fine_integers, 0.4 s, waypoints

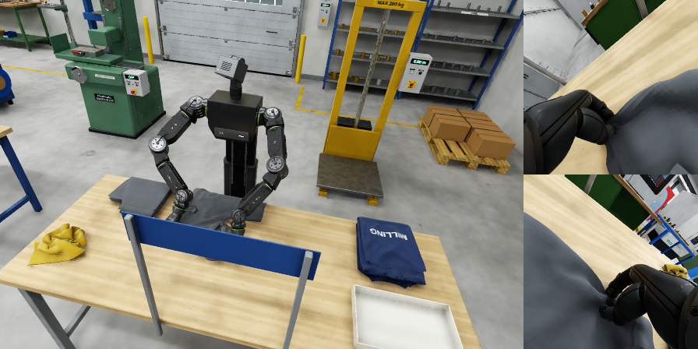R 572 -159 12, -2 2 -100, 91 -41 -2, 19, tips 13 26 103, 18 57 105, 4 59 105, -11 57 102, -23 59 92. L 644 172 22, -3 -1 -100, -96 -26 4, 0, tips 14 -38 102, 17 -50 105, 4 -48 105, -11 -43 102, -23 -45 92. Base. Camera 1512 402 1155, -80 -12 -58, -20 98 7
57171,-15936,1190,-26221,-16877,108,1920,1334,2642,10275,1756,5707,10458,356,5938,10461,-1058,5711,10246,-2332,5883,9177,64366,17185,2217,24701,-18910,-286,0,1356,-3762,10194,1672,-4959,10517,392,-4820,10504,-1061,-4324,10245,-2319,-4491,9219,0,0,0

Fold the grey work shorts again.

57080,-15894,928,-26213,-16883,138,0,1372,3773,10062,1761,4844,10341,356,5244,10329,-1058,5106,10248,-2341,5279,9181,64392,17187,2224,24701,-18906,-296,0,1479,-5129,9574,1656,-3786,10077,405,-4277,10271,-1061,-4313,10244,-2318,-4485,9219,-9,0,0
